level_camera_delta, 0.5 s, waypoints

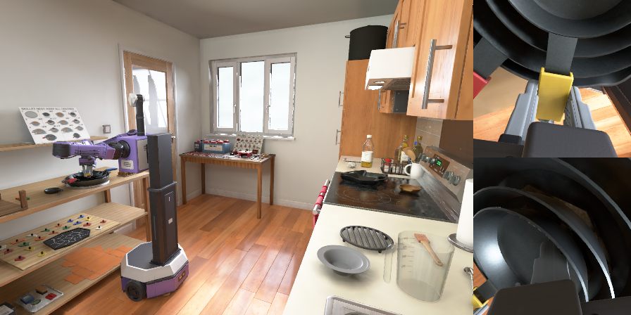R -1170 507 1949, 0 85 -53, -1 53 85, 0. L -1071 466 1789, 0 100 0, 84 0 54, 31. Base. Camera 574, 0 19 98, 100 0 0

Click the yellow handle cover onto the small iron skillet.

R500508500500500500500 L499518500500500499469
